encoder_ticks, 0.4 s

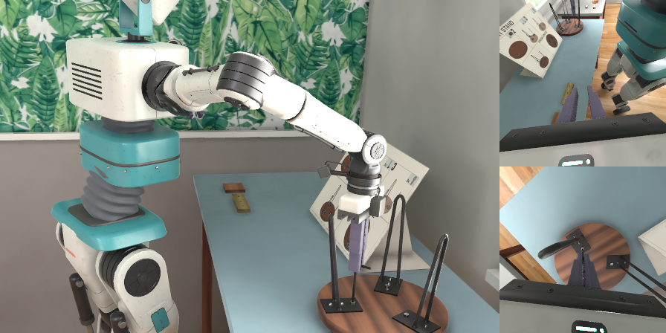R joints 46 110 -75 99 -79 62 -119, 245 -611 123, 0 0 -100, 96 29 0, 4. L joints 80 73 -75 106 130 -78 111, 386 205 288, -13 -70 -71, -98 18 0, 24. Torso joints 391. Base. Camera -637 -1308 666, 61 74 -29, 77 -63 3
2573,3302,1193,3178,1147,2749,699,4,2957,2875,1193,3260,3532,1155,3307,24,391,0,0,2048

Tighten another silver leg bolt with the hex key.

2550,3304,1206,3178,1154,2738,1256,0,2957,2874,1193,3259,3531,1155,3307,24,391,0,0,2048
